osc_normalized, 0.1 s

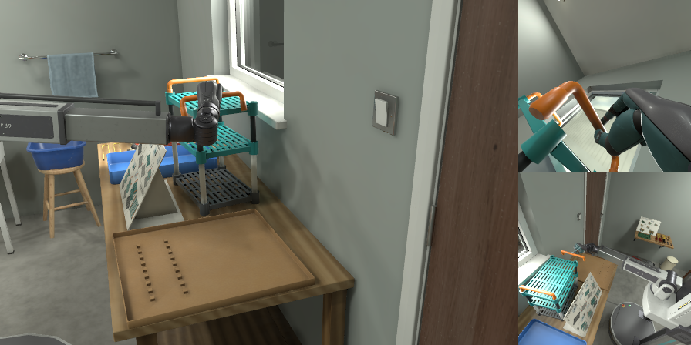R 811 116 429, 34 90 -27, -8 31 95, 0, tips 16 35 122, 16 60 122, 7 33 70, -8 29 64, -18 31 56. Base. Camera 652 -1383 738, 19 91 -36, 98 -21 -2

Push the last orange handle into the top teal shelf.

[0.085, 0.089, 0.061, 0.133, 0.041, 0.034, 1.00, 0.000, 0.000, 0.000, 0.000, 0.000, 0.000, 0.000, 0.000, 0.000, 0.000, 0.000, 0.000, 0.000, 0.000, 0.000, 0.000, 0.000, 0.000]
